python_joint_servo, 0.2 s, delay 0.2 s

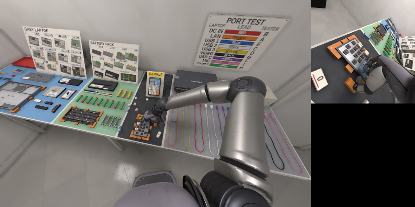R joints 112 34 43 111 -79 -24 -7, 431 -25 26, -5 -14 -99, 33 93 -14, 13, tips 14 21 90, 15 56 90, 6 36 62, -8 34 55. Torso joints 743. Base. Head -8 52. Camera 124 -12 609, 61 -8 -79, -14 -99 0
arm.servo_j([1.959, 0.600, 0.757, 1.946, -1.379, -0.423, -0.116])
arm.gripper.move(0.013)
arm.move_thumb(0.014, 0.021, 0.090)
arm.move_index(0.015, 0.056, 0.090)
arm.move_middle(0.006, 0.036, 0.062)
arm.move_ring(-0.008, 0.034, 0.055)
torso.move(0.743)
base.move(0.000, 0.000, 0.000)
head.move(-0.140, 0.909)

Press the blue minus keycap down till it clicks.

arm.servo_j([1.938, 0.583, 0.739, 1.930, -1.397, -0.407, -0.107])
arm.gripper.move(0.016)
arm.move_thumb(0.015, 0.020, 0.091)
arm.move_index(0.013, 0.061, 0.094)
